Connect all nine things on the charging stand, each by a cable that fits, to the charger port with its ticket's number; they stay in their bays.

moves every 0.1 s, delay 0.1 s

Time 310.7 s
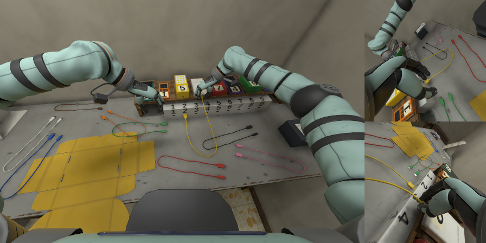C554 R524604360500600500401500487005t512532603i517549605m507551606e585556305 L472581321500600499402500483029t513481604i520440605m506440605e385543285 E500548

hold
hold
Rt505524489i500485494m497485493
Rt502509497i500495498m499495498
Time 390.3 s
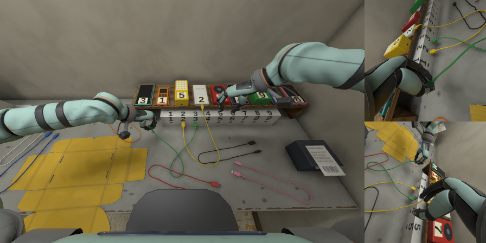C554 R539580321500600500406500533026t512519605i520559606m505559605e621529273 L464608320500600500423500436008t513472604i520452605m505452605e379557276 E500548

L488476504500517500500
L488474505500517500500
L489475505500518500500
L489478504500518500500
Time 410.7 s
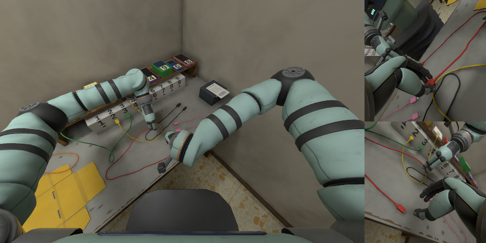C554 R489615300501600501455500589026t512519605i520559606m505559605e564549309 L464617326501600500453501588011t513475605i520451605m506451606e406566297 E500548

hold
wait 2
L501498499
R501499500 L502498499
hold
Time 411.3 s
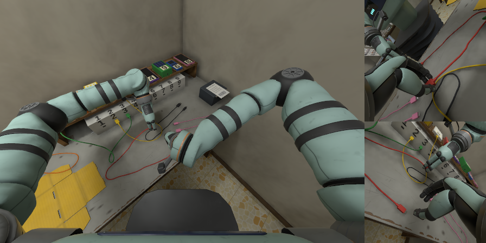C554 R489614300501600501454500589026t512519605i520559606m505559605e564549309 L464617326501600500453500588011t513475605i520451605m506451606e406566297 E500548

hold
hold
R499506497499500501500
R497514496
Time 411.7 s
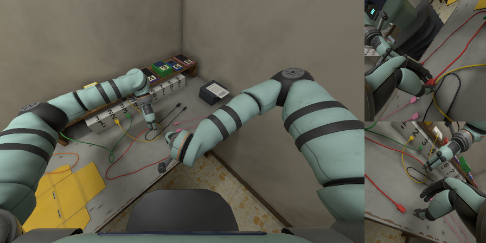C554 R489616300500600500454500589026t512519605i520559606m505559605e564550309 L464617326501600500453500588011t513475605i520451605m506451606e406566297 E500548

R496519496
R495521495
R496520495500501500500
R498517496
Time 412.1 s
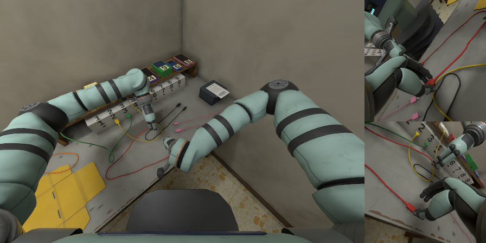C554 R487624298500600499455501589026t512519605i520559606m505559605e562556309 L464617326501600500453500588011t513475605i520451605m506451606e406566297 E500548

R499513498
R500510498
R500507498
R501505499e500502500 Lt502477491m499512494
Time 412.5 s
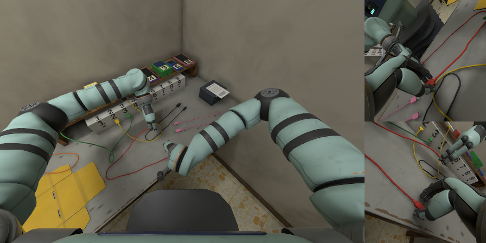C554 R486631297500600499455501589026t512519605i520559606m505559605e560563308 L464617326501600500453500588011t513475605i520451605m506451606e406566297 E500548

R501502500
hold
hold
Rt500504500i500496500m500497500
Rt500506500i500494500m500495500
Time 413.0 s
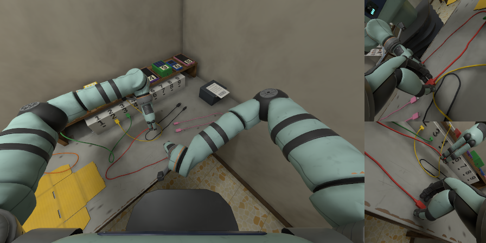C554 R486631298500600500455500589026t512519605i520558606m505559605e560562308 L464616326501600500453500588011t513475605i520451605m506451606e406566297 E500548

Ri500494500
R501500498t500505500i500493499m500495500
Rt500505500i500493499m500495500
Rt500505500i500493500m500495500
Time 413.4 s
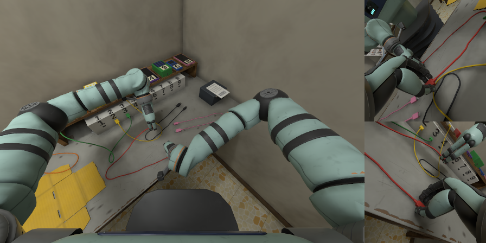C554 R486631298500600500455500589014t512526605i520552606m505553605e560562308 L464616326501600500453500588011t513475605i520451605m506451606e406566297 E500548

Rt500505500i500495500m500495500
Rt500502499i500499499m500499499
Rt501509497i499497498m500497498
Rt502515495i499494497m500495497
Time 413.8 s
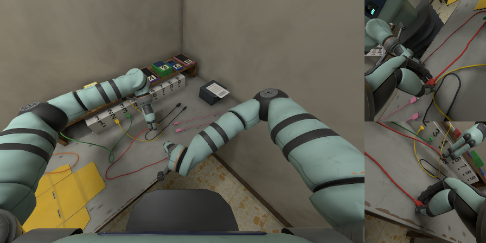C554 R486631298500600499455501589010t512527605i520549606m505550605e560562308 L464616326501600500453500588011t513475605i520451605m506451606e406566297 E500548

Rt502518493i498492497m499493497
Rt502517494
hold
hold
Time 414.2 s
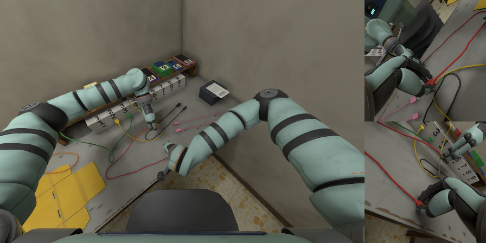C554 R486631298500600499455501589008t513529604i520549605m505550605e560562308 L464616326501600500453500588011t513475605i520451605m506451606e406566297 E500548

Rt501508498i500496499m500496499
Rt501500500i501500500m501500500
Rt500499500i500501500m500501500
Rt500499500i500502500m500502500
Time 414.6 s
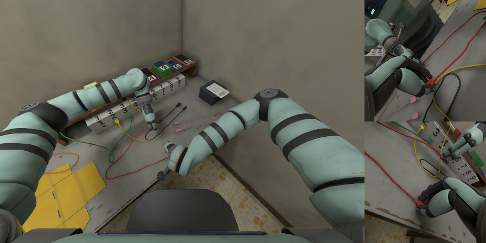C554 R486631298500600499455501589010t513527605i520549605m505550605e560562308 L464616326501600500453500588011t513475605i520451605m506451606e406566297 E500548

Rt500498500i499502500m500502500
Rt500497500i500503500m500503500
Ri500503500
Rt500497500i500503500
Rt500497500
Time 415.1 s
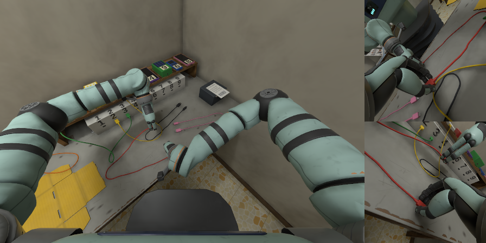C554 R486631298500600499455500589015t513526604i520553605m505554605e560562308 L464616326501600500453500588011t513475605i520451605m506451606e406566297 E500548

Rt500497500i500502500
Rt500497500
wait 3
Ri500501500
R501498499t501505499i500498500m500498499
R500498499t501511498i500496499m500496498
Rt502514496i499494498m500494497
